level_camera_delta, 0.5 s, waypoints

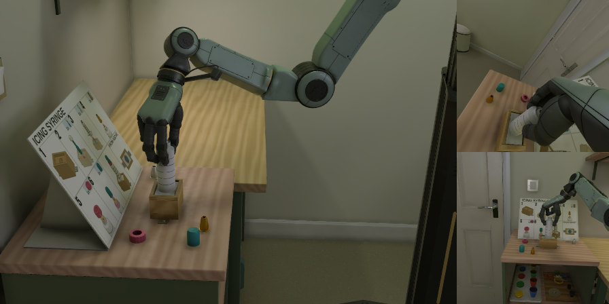R -140 555 1259, 0 100 -1, -40 -1 -92, 32, tips 19 28 148, 31 78 150, 8 80 149, -14 52 67. Camera 703, 0 40 92, 100 -1 0

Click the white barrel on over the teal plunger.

R501502501501500499486t504540486i497480493m499482493r500500500
